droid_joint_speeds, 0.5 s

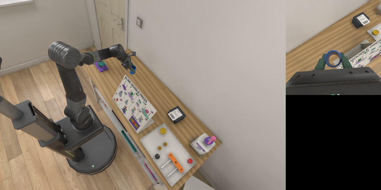R joints -23 18 95 -33 48 -107, 570 62 1121, 49 -24 -84, -50 -86 -5, 44. Torso joints 462. Base. Camera 73 -548 1928, 42 38 -83, 78 -61 11

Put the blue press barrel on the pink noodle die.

[-0.61, 0.15, 0.04, -0.15, 0.00, 0.45, 0.68, 0.000, 0.000, 0.000, 0.000]
